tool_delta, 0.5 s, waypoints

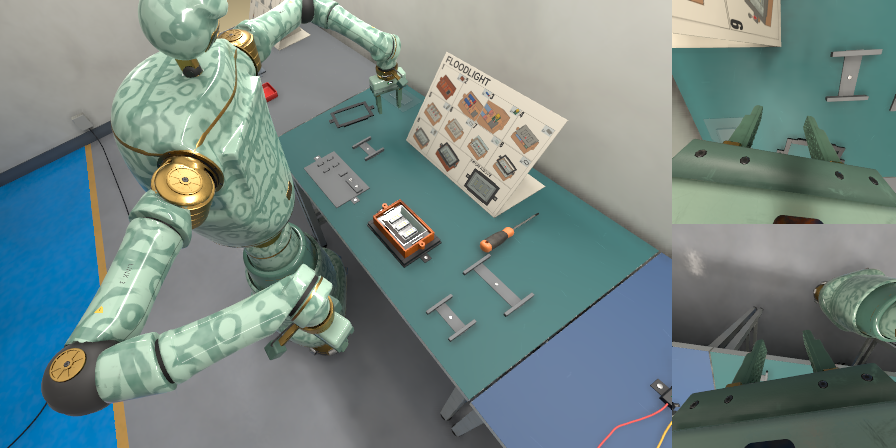R -130 665 204, 0 100 0, -81 0 58, 52. L 54 756 1015, 1 100 0, -96 1 -27, 58. Base. Camera 855, -14 81 57, 98 18 0

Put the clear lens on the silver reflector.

R500500500 L365414509501500471500 B500500500
